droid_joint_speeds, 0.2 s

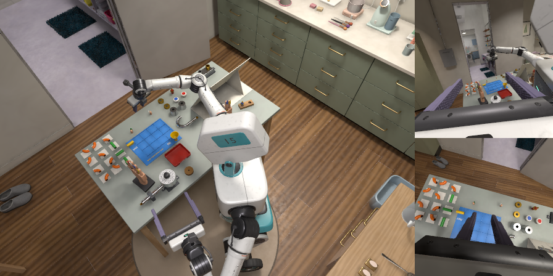R joints 126 67 -112 81 -99 91 57, 526 -549 267, 28 -29 -91, -72 -69 0, 44. L joints 41 50 21 135 -65 74 3, 326 146 471, 38 -92 -11, -92 -38 -2, 128. Torso joints 380. Base. Camera 155 571 1526, 0 -56 -83, -99 11 -7

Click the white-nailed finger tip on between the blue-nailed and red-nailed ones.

[-0.48, -0.15, -0.09, -0.66, -0.08, -0.45, 0.10, 0.66, -0.01, 0.00, 0.01, 0.00, 0.00, 0.01, -0.01, 0.00, 0.000, 0.000, 0.000, 0.00]
